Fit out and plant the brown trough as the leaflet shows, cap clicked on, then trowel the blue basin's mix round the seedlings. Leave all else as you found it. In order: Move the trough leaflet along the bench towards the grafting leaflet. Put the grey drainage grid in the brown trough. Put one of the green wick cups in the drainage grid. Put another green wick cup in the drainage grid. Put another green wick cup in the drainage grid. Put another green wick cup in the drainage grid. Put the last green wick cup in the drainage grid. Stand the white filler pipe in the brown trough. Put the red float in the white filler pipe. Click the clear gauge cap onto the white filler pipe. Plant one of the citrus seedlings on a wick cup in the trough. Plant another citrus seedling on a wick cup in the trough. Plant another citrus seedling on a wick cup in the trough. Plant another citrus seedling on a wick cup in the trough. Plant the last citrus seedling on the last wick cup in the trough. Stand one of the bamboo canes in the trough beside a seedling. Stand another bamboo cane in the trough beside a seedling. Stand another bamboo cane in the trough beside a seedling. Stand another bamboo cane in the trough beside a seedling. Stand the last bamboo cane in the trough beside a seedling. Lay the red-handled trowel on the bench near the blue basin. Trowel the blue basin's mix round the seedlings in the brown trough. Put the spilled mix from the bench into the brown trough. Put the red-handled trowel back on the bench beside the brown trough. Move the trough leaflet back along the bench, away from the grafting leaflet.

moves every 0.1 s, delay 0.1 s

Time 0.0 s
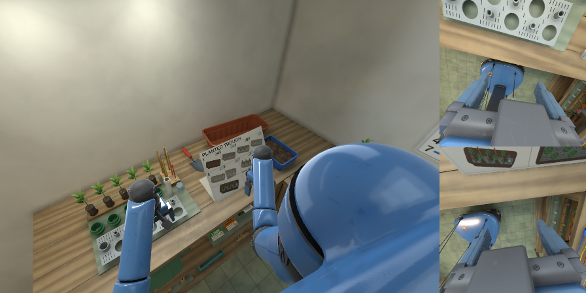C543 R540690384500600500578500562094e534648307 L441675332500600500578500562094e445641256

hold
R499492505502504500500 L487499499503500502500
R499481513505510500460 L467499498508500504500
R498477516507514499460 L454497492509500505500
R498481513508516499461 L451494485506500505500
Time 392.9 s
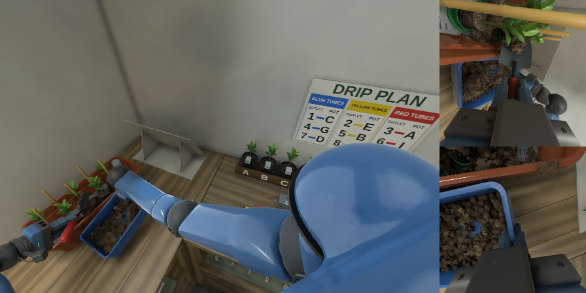C543 R404689372493597523548483586008e474622314 L365664334539543582515410540022e406638239

L503497499503491484500
L503498498504492484500
L503498498505492484500
L502498498504492484500
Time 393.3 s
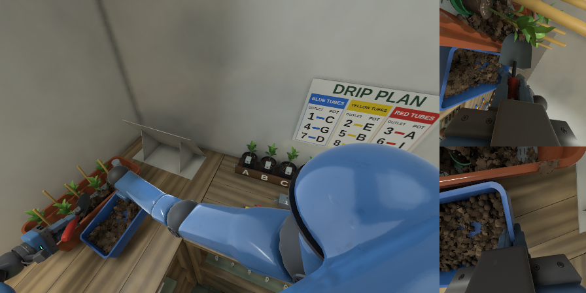C543 R404689372493597523548483586008e474622314 L366663334537529588486408536022e409641235

L502498498504493485500
L502499499503495491500
hold
hold
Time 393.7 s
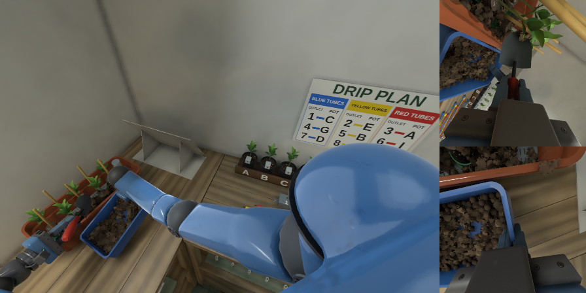C543 R404689372493597523548483586008e474622314 L367663334533518593467410529022e412643233

hold
hold
hold
hold
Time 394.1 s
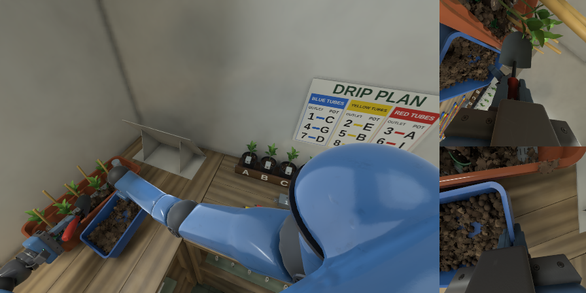C543 R404689372493597523548483586008e474622314 L367663334533518593467410529022e413644233

hold
hold
hold
hold
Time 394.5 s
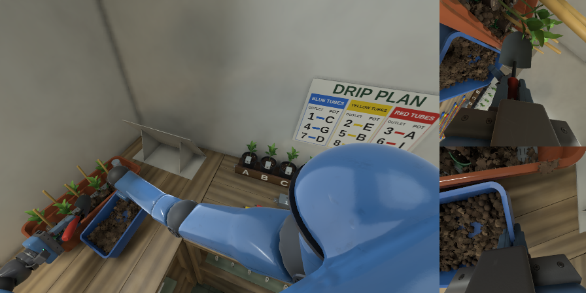C543 R404689372493597523548483586008e474622314 L367663334533518593468410529022e412643233

hold
hold
hold
hold
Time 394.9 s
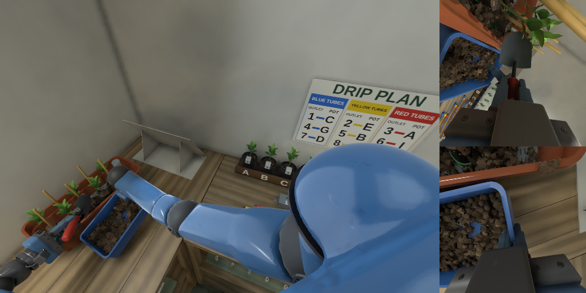C543 R404689372493597523547483586008e474622314 L367663334533518593468410529022e412643233

hold
hold
hold
hold
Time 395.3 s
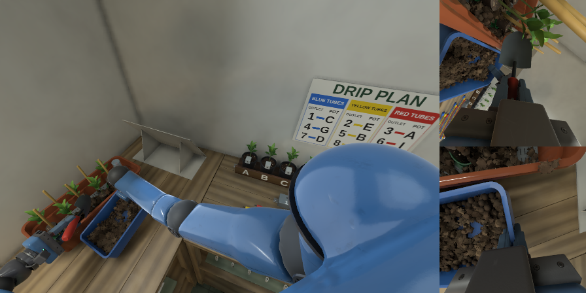C543 R404689372493597523547483586008e474622314 L367663334533518593468410529022e413643233

hold
L501494493500505506500
L502491487501510512500
L502492488501511514500
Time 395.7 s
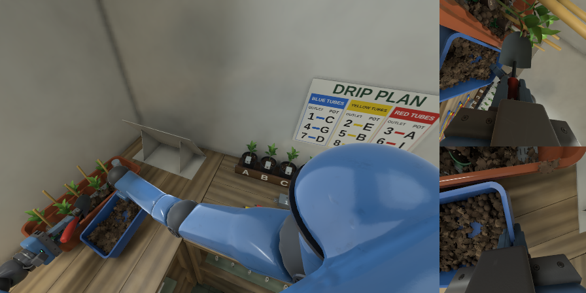C543 R404689372493597523547483586008e474622314 L367662332536521591475408531022e412643233

L501495490501511514500
L500497492501511514500
L500498493501511514500
L500500492501511514500
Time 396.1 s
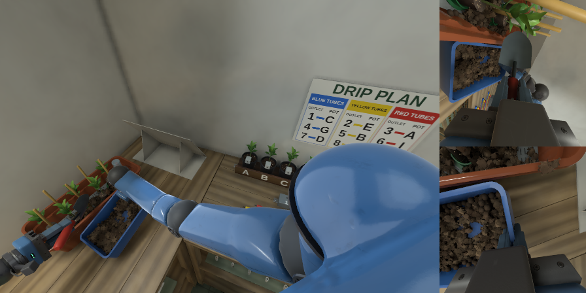C543 R404689372493597523547483586008e474622314 L367660328546528584501405531022e408641234

L500500492501511514500
L500500492501512514500
L499501492501512514500
L500502492501511514500
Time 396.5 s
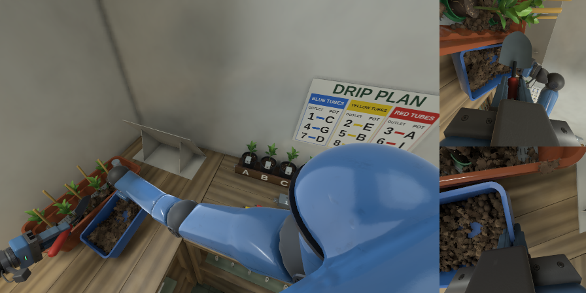C543 R404689372493597523547483586008e474622314 L367661324553538576527408527022e404638236

L500502492501510514500
L499502492501511514500
L499503492501511514500
L500503492501511514500
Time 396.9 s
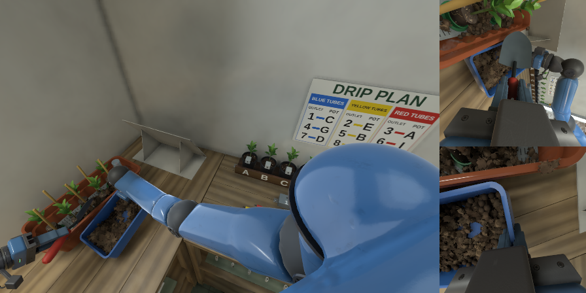C543 R404689372493597523547483586008e474622314 L366663321556548567550416519022e401636238

L500504492501511514500
L499504492501511514500
L499505491501511514500
L499505491501511514500
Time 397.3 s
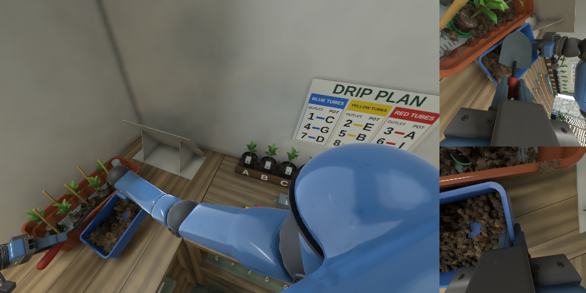C543 R404689372493597523547483586008e474622314 L366665317555559559570429507022e400635239

L499506491501511514500
L498507492501511514500
L498508492501511514500
L497509491501511514500
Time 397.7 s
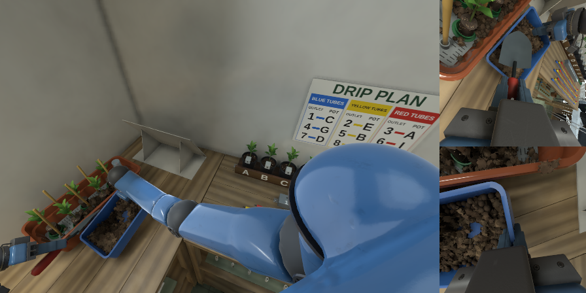C543 R404689372493597523547483586008e474622314 L365668314550570551584446492022e401635239

L496510491501511514500
L496511492501510514500
L496513492501510514500
L496514493501511515500
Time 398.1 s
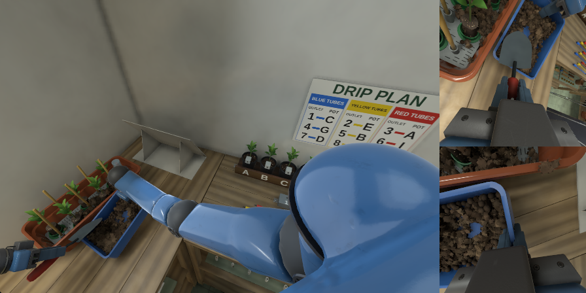C543 R404689372493597523547483586008e474622314 L363674310542579544591465477022e403636239

L497515496501511514500
L501515507502510513500
L507514519504509512500
L511512526505509511500
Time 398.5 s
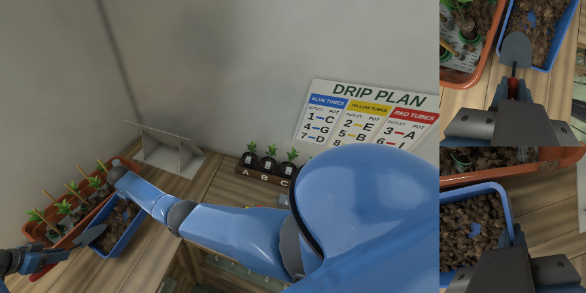C543 R404689372493597523547483586008e474622314 L362681312531586541591485461022e406638239

L512511529506508510500
L514509530508504504500
L516508529510501498500
L517506530510500496500
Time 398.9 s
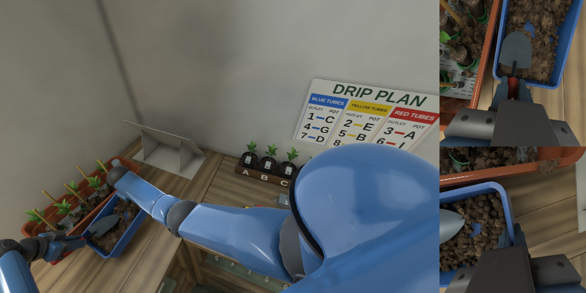C543 R404689372494597524547482586009e474621313 L368686325528583548588499452022e410639242

L517504530509500496500
L518502531508500496500
L517500528507500496500
L511496513505500498500
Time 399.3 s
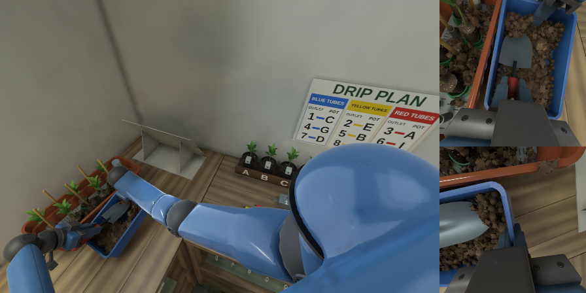C543 R405689372494597524548482586009e474621314 L376688338534574559587499451022e411638245

L505492495503499499500
L505491483504499498500
L507490477506500497500
L504492474506500496500
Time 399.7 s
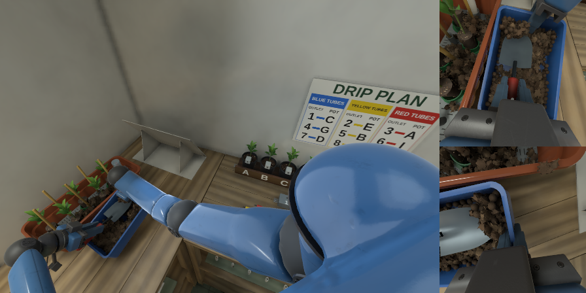C543 R404689372493597523548483586008e474622313 L378685336535569563588500452022e413640243

L498494472505500497500
L494496471504501498500
L493498473
L495499483501500499500
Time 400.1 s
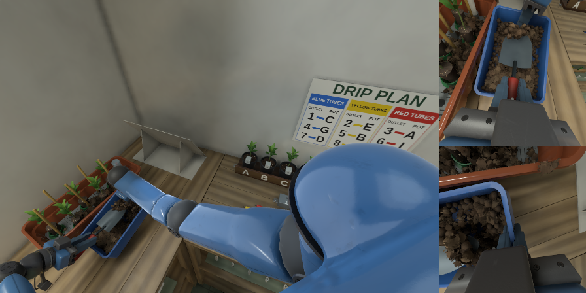C543 R404689372493597523548483586008e474622314 L377683323538563568587500451022e417645234

L499499494
hold
hold
hold
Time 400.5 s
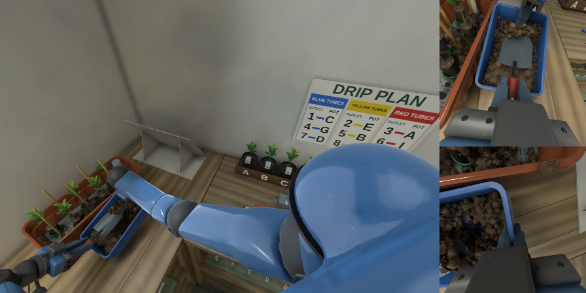C543 R404689372493597523548483586008e474622314 L376683321538562568587499451022e417646231

hold
hold
hold
hold
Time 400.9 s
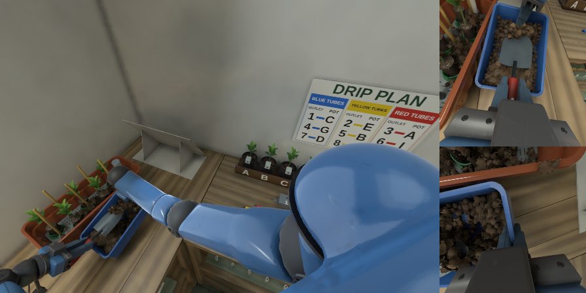C543 R404689372493597523548483586008e474622314 L376683321538563568587499451022e417646231

hold
hold
hold
hold
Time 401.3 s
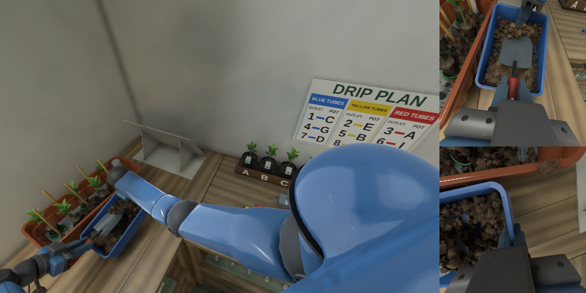C543 R404689372493597523548483586008e474622314 L376683321538563568587499451022e417646231

hold
hold
hold
hold
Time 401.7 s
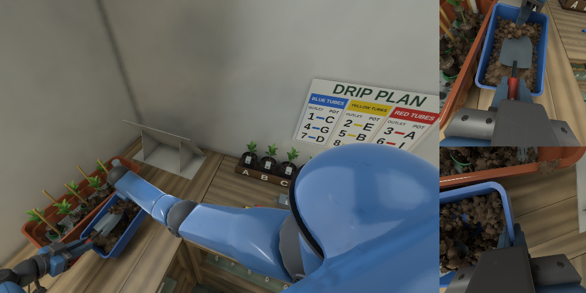C543 R404689372493597523548483586008e474622314 L376683321538563568587499451022e417646231

L496486496499497502500
L491475495499494503500
L489477500499489504500
L488485506500485503500
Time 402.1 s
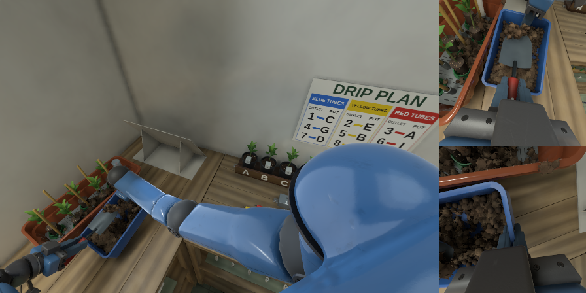C543 R404689372493597523548483586008e474622314 L373677320531565570591502458022e418646230

L484491511499483500500
L480495514497484495500
L477500514495488490500
L477504513494492486500
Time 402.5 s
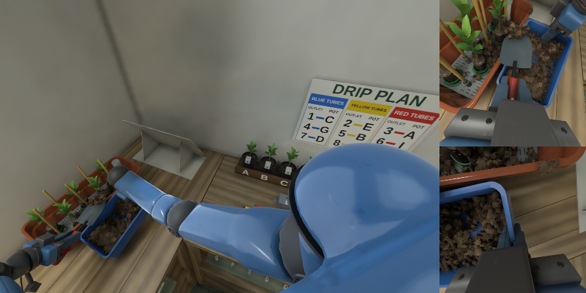C543 R404689372493597523548483586008e474622314 L365674325517567573598497481022e418646232

L482502511494493485500
L490499508494492485500
L497497506493492485500
L502495505493492485500
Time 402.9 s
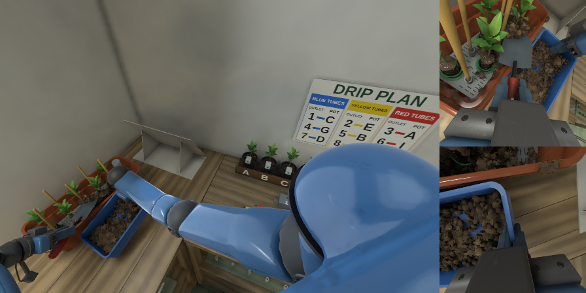C543 R405689372493597523548483586008e475622313 L359675330524569568596472494022e408639239

L505494504493492486500
L505494504493492486500
L504494505493492485500
L504494504493492485500
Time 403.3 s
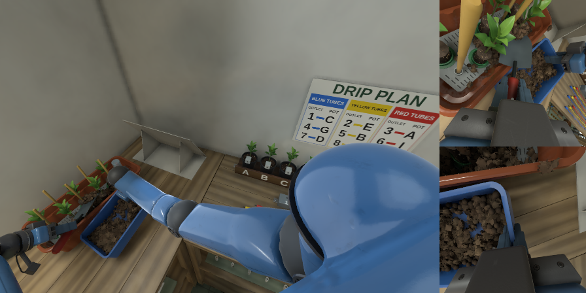C543 R404689372493597523548483586008e474622314 L360673332532570564587452510022e404635243

L504493503494491485500
R503499498497500502500 L505493502495491485500
R514506493492500505500 L505492502497490485500
R526513489486500508500 L505492501499489485500
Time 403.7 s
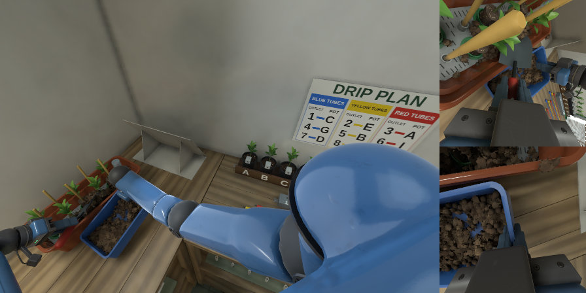C543 R405690371492597521548485587008e475622314 L362671334539567562571434526022e401631246

R532514487484500509500 L506491500500489486500
R533511487483500509500 L506491499501489486500
R532505487483500509500 L505491499502489486500
R531500487483500509500 L504491499502489485500
